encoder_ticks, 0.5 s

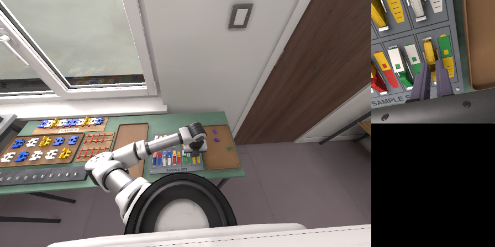R joints -62 65 110 133 121 94 -74, 546 -69 38, 0 0 -100, 0 -100 0, 10. Torso joints 636. Base. Camera 244 -5 720, 61 -4 -79, -6 -100 0
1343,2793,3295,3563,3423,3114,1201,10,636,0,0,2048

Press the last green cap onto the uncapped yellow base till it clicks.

1343,2793,3296,3563,3424,3114,1200,28,636,0,0,2048
